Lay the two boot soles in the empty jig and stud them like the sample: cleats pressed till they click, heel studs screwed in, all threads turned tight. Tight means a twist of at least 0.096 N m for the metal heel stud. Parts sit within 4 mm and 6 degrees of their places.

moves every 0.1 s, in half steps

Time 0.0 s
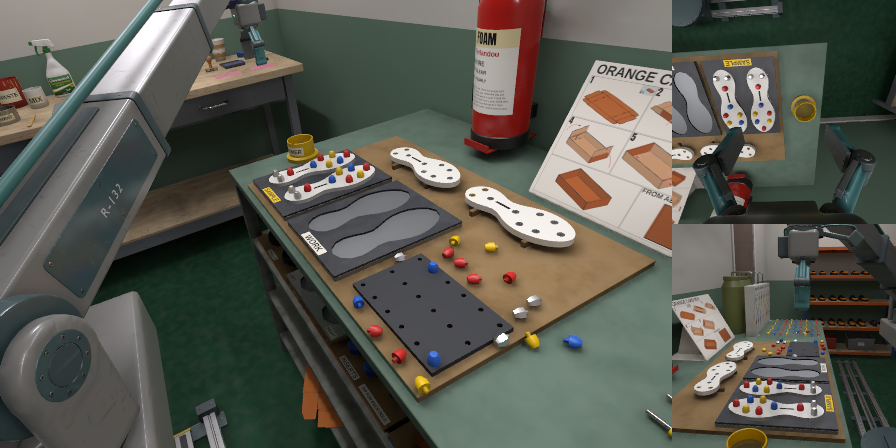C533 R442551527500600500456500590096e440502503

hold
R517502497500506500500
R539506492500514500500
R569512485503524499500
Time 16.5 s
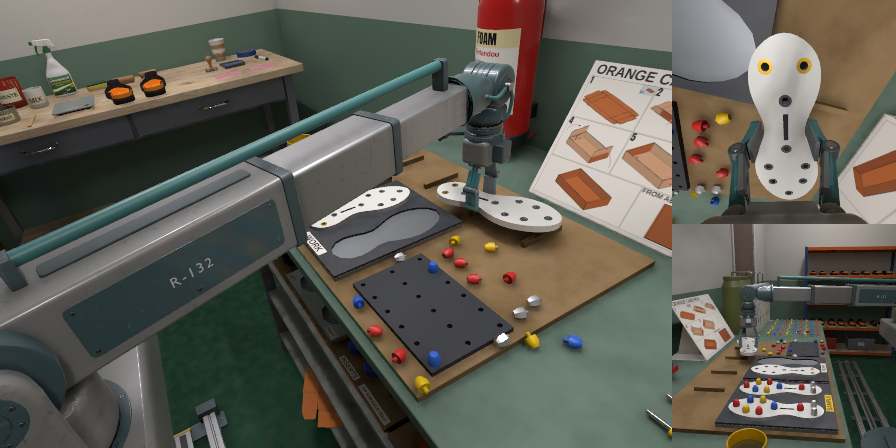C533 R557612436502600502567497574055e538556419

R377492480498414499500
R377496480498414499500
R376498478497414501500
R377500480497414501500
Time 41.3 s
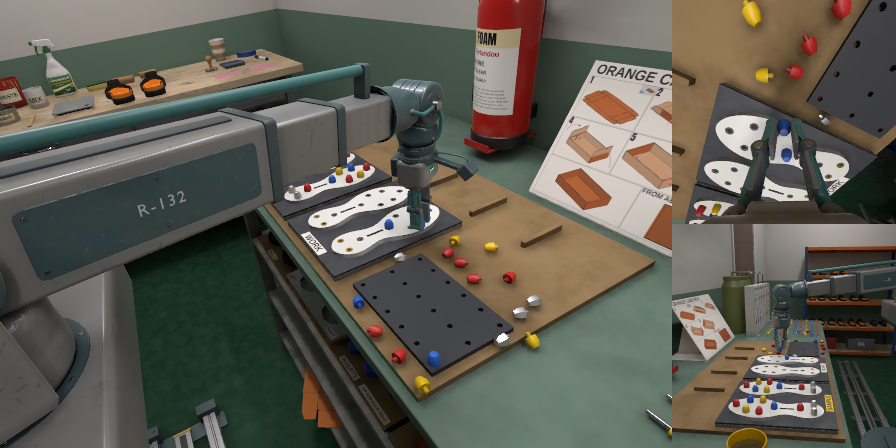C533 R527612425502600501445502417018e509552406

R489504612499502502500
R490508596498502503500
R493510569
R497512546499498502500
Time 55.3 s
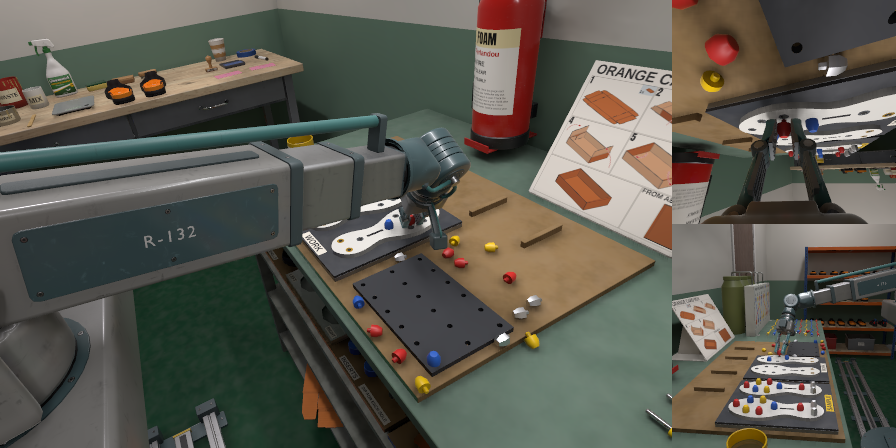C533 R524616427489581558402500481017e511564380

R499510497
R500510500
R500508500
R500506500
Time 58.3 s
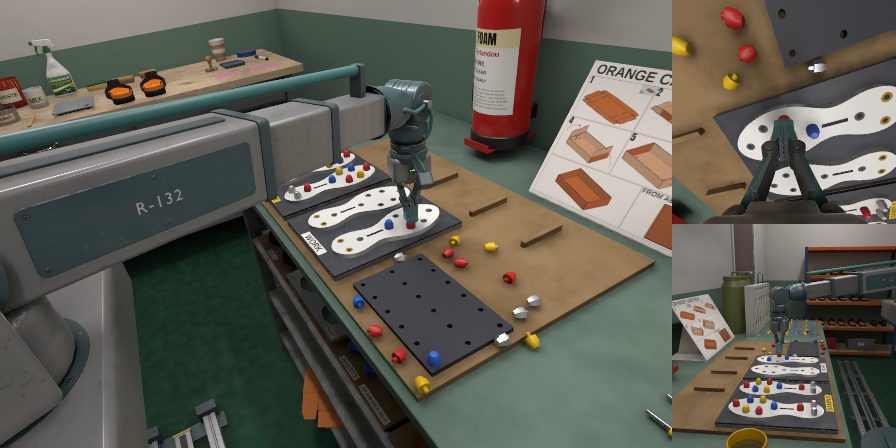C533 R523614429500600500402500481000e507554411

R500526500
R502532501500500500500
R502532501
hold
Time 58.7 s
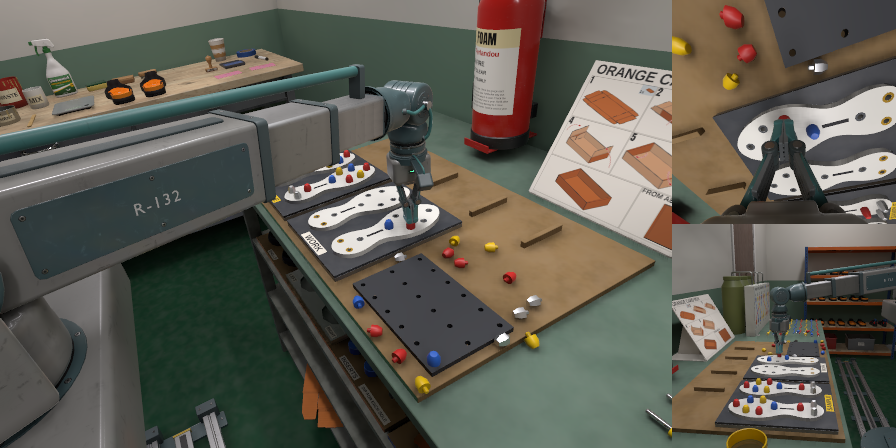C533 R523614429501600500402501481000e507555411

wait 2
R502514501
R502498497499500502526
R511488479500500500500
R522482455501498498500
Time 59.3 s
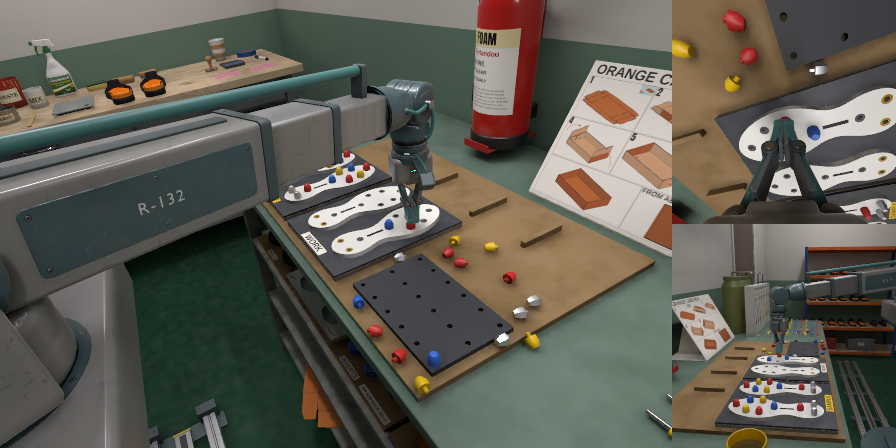C533 R524614428500600500402500481002e507554410

R535480425502496497500
R545484402502492497500
R552490388502490497500
R555494383501488498500
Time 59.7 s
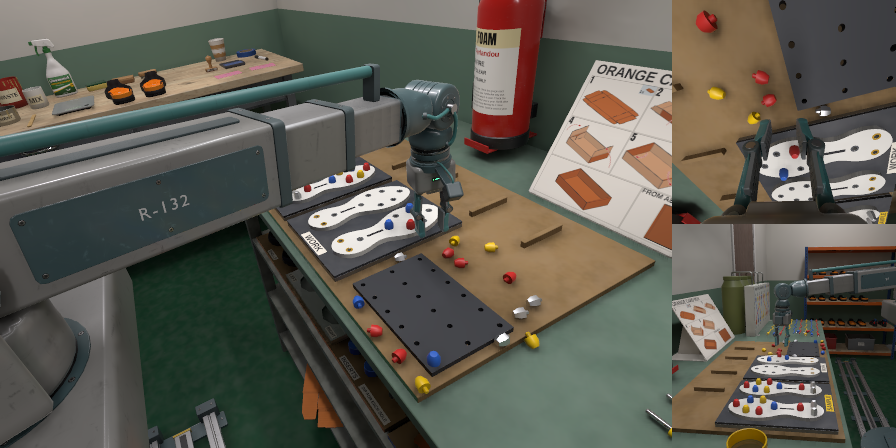C533 R532611411502600502403502476032e512551396

R555498383499490497500
R555500383499490497500
R553502382499490497500
R553504382498490499500
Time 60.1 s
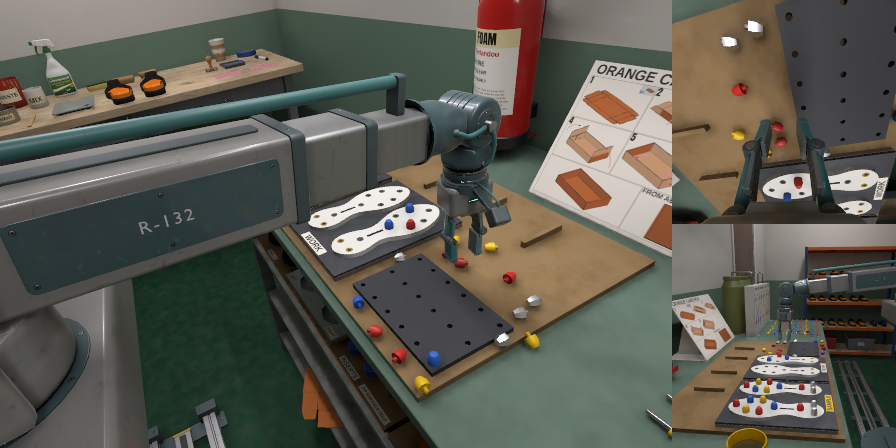C533 R541611391503600502405503470032e518551378

R555508383498490499500
R555510383498492499500
R555514383498492499500
R554518385497492501500
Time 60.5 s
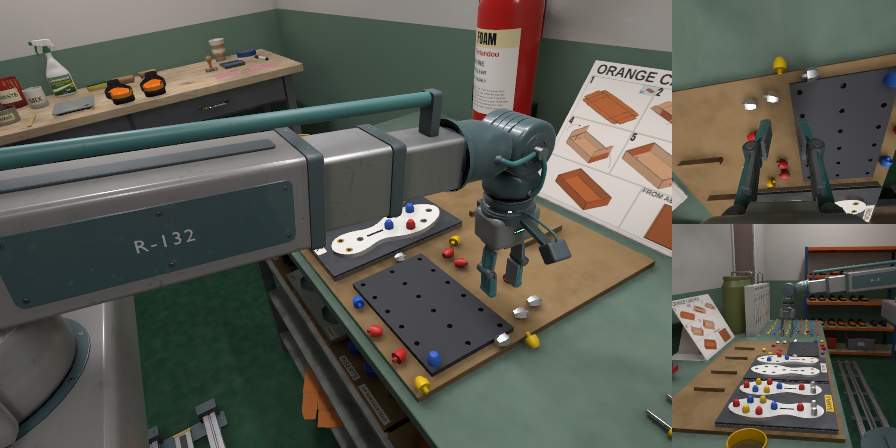C533 R551613371503600502406503465032e526552361

R549524396497492501500
R541530412496492502500
R528530439498496503500
R516528465498500503500
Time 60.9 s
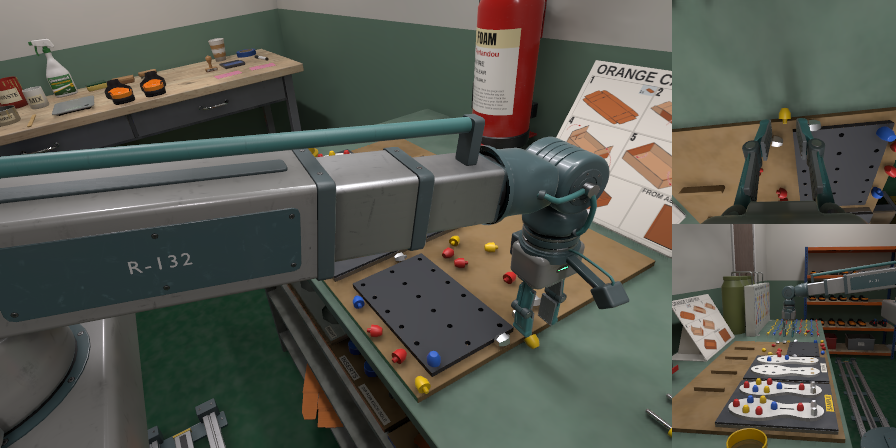C533 R558617356501600501408501462032e533556349

R506518483
hold
hold
hold
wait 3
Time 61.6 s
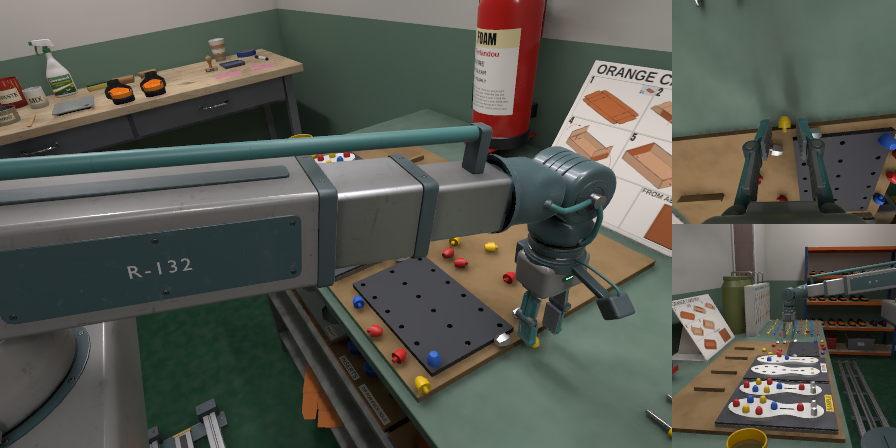C533 R558619355501600500407501462032e534558347

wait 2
R499516504499500502500
R498532506
R498538506
R499532502
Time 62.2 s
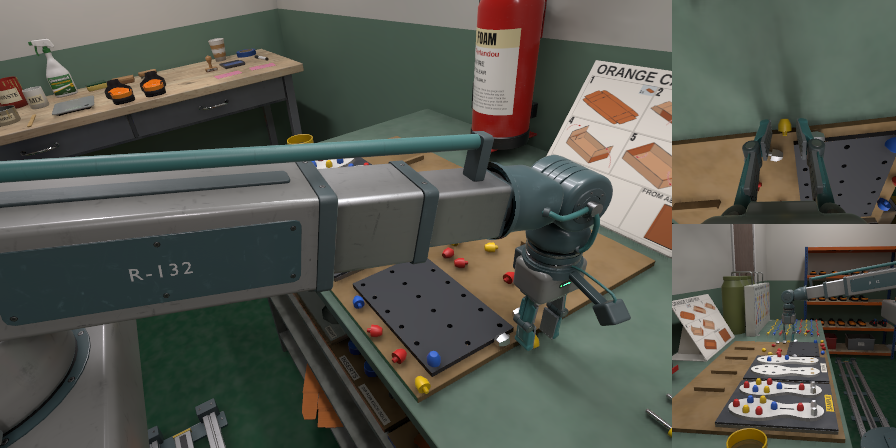C533 R558623356500600500407500462032e535561348

R498522499
R500516500
hold
hold
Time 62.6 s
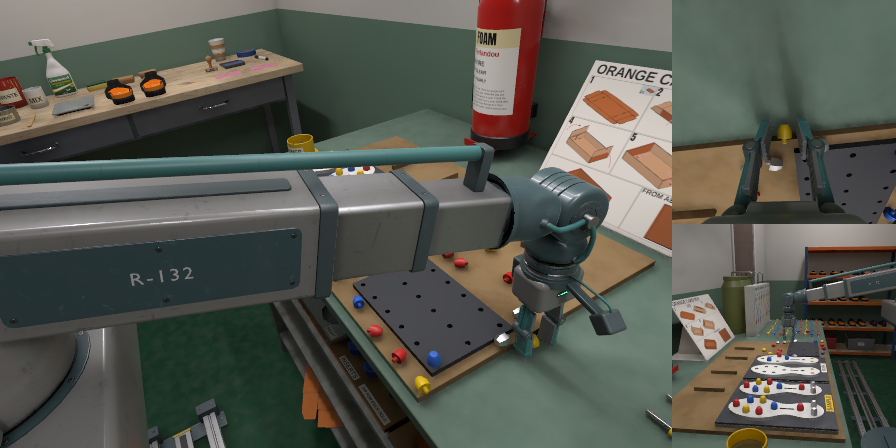C533 R558626356500600500407500462032e535564348

hold
R500500500500500500468
hold
hold
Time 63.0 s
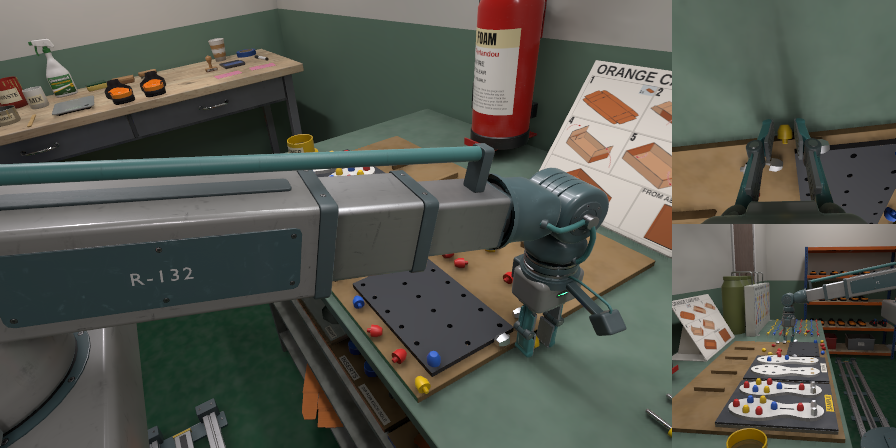C533 R558626356500600500407500462020e535564348

hold
hold
hold
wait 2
R500494500
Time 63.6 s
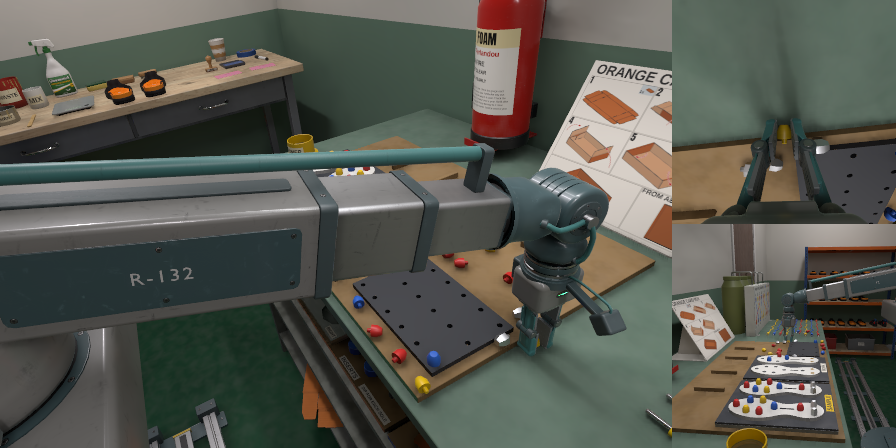C533 R558626356500600500407500462017e535564348

R500488500498498499500
R506474506496494495500
R513466516490490489500
R524464530484486485500
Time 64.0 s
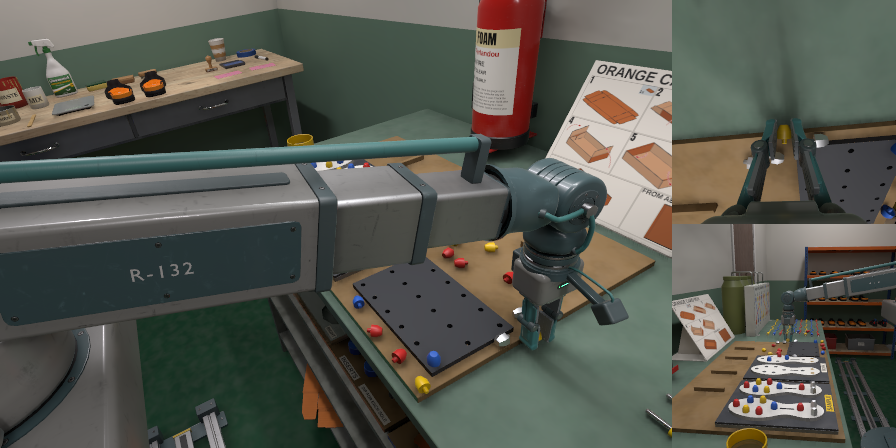C533 R559623357502600498409501460017e534561350

R531470540478480483500
R538480548474478481500
R541486551472476481500
R543494552470476480500
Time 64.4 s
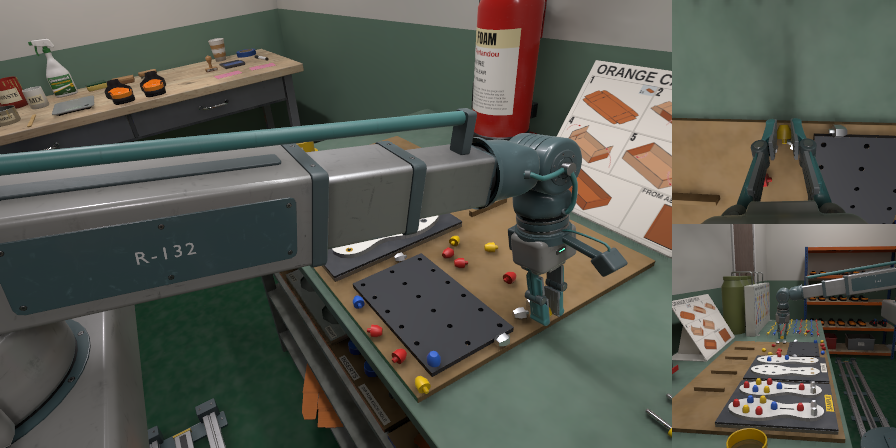C533 R564619364514598484414504448017e534559363

R542498553469476482500
R542508553470476483500
R537514550474480485500
R528520537482486491500
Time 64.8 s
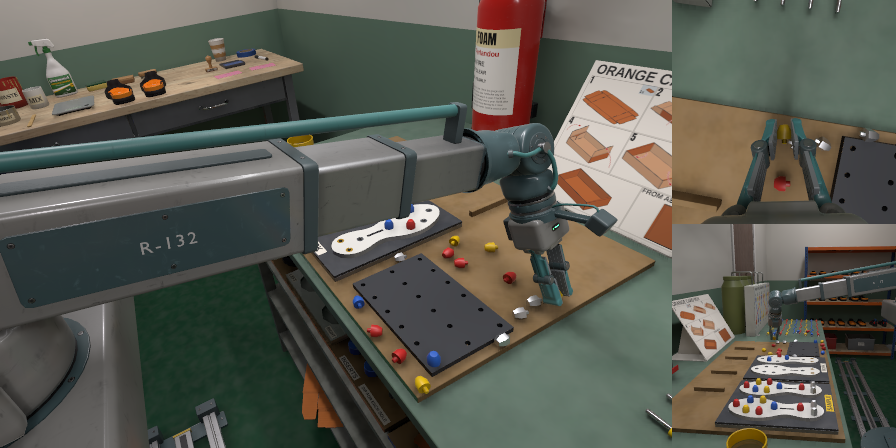C533 R571619372525592471422502438017e535563378

R518522524491492496500
R510520511
R504514505
R501508503
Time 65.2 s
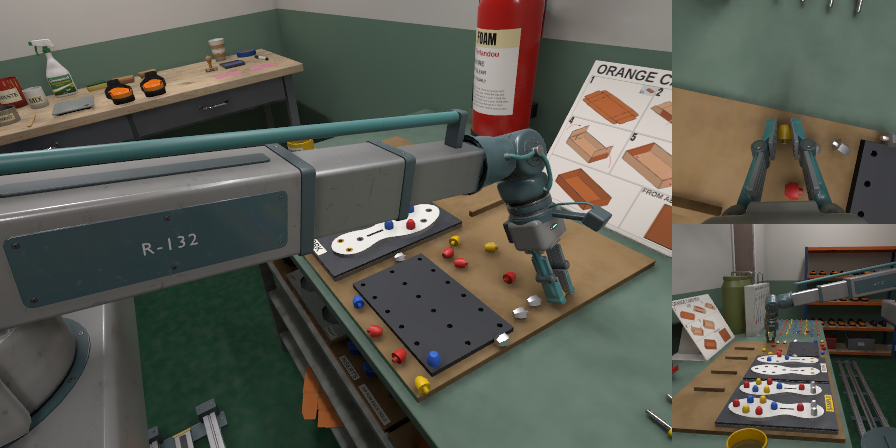C533 R574623376529590467425500434017e537566382

R500504500499500502512
hold
hold
hold
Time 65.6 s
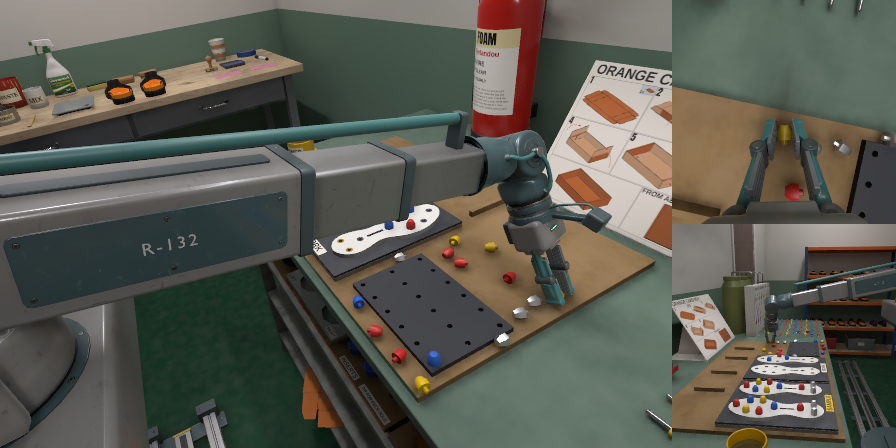C533 R574623376529590467425499434020e537567382

R500500500
hold
hold
hold
R500490500
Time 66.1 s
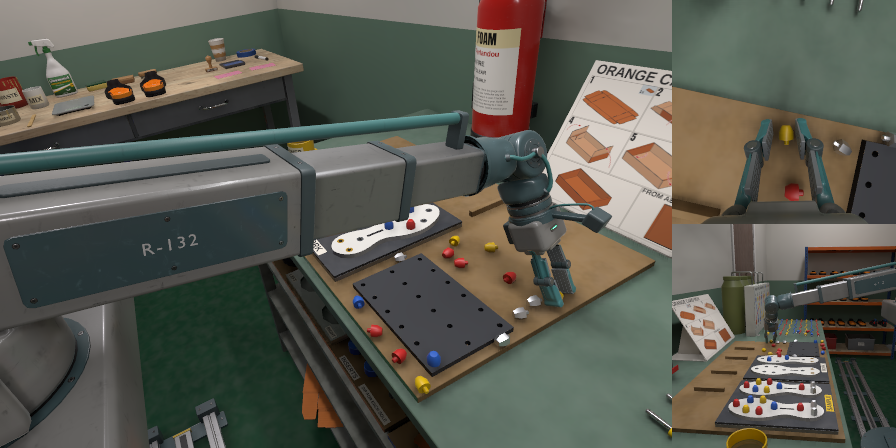C533 R574623376529590467425499434029e537567382

R500480500502500501500
R499474502507502507500
R499472502515506514500
R499478502522508524500
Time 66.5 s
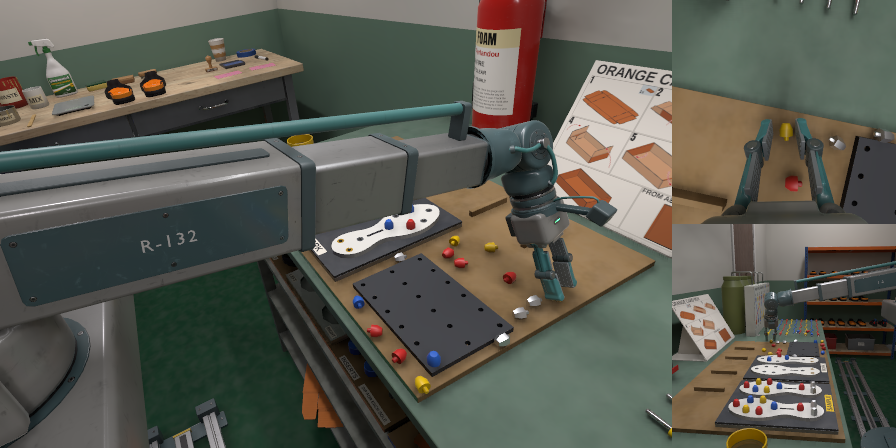C533 R574620376527591469425499434029e538563381

R500482500528508530503
R500484500531506532500
R499486502533504534500
R499486502535502535500
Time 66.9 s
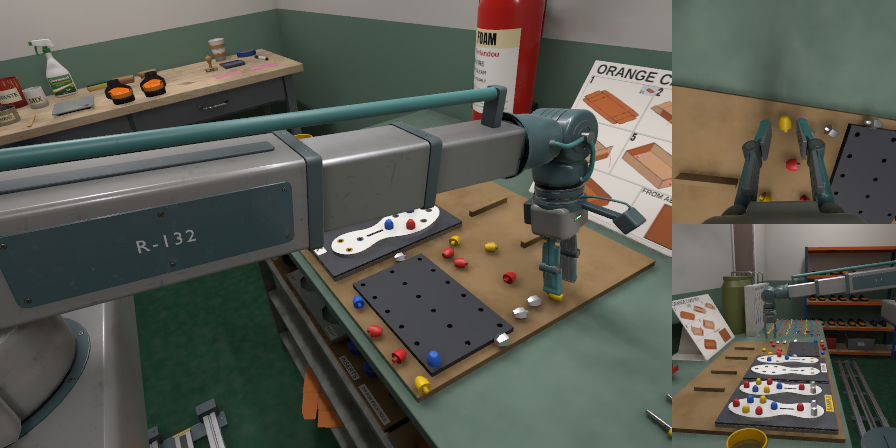C533 R574616377507599486422496437032e548557374

R500486500536502533500
R501486498536502533500
R501488498537500531500
R502488497538500530500
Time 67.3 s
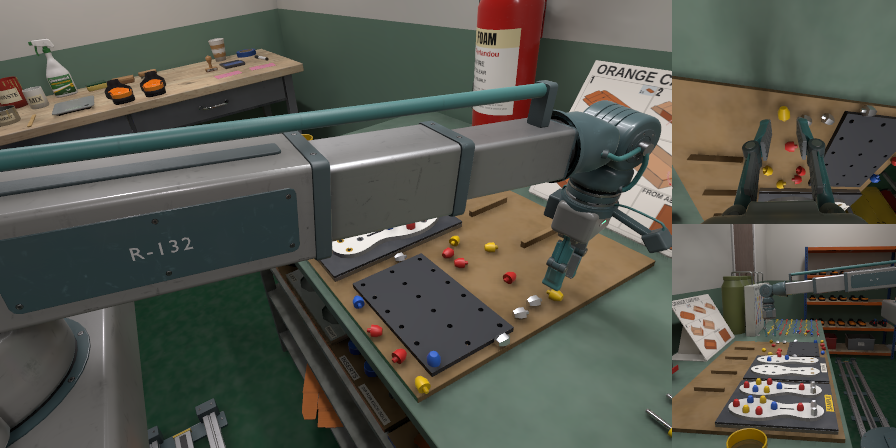C533 R574614377487599507423494437032e558555363

R504490498539498528500
R505492496539498528500
R506496494540498526500
R506500494540498526500
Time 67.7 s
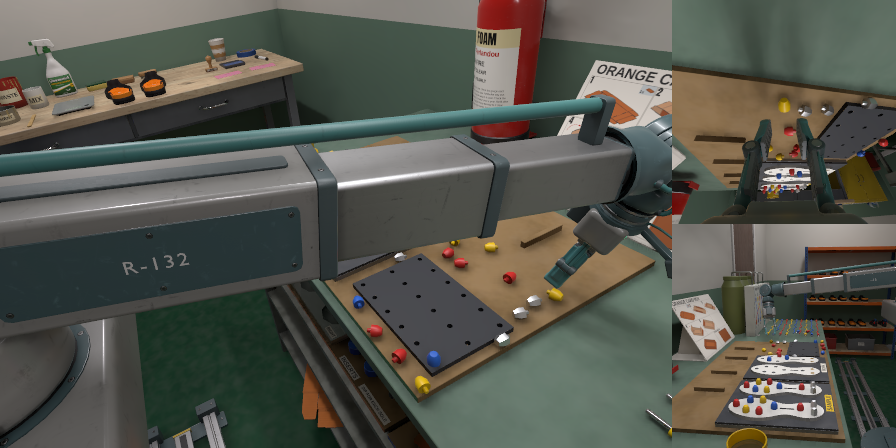C533 R574613376471591529424497435032e567558352

R503506495539498525500
R503514495530498520500
R503520495517498514500
R501518498
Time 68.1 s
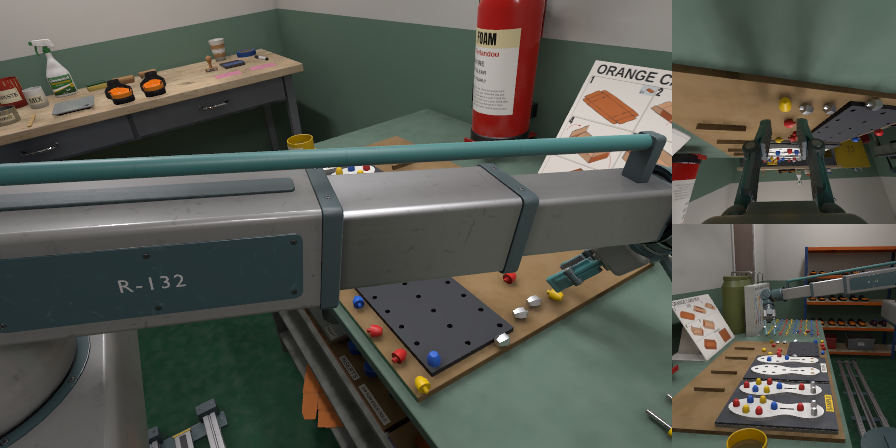C533 R575615375460580545425500434032e574565344

hold
R500502500
hold
hold
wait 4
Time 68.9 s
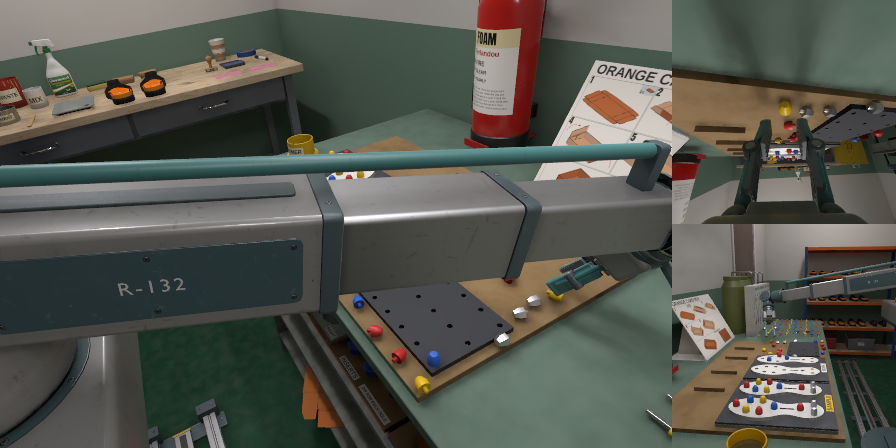C533 R575616375459579545425499434032e574566344

R500518500503492499500
R498532499503482499500
R498540499
R500534500
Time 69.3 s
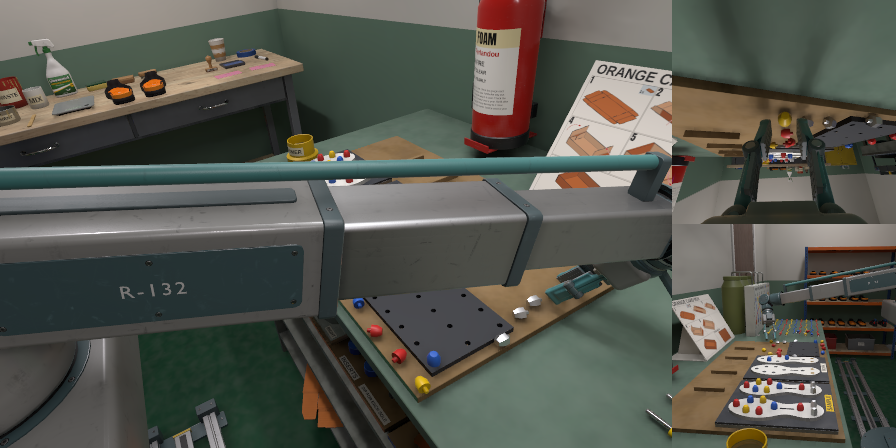C533 R575620375456579543430500429032e576570345

R500524500
R500516500500498500500
hold
hold
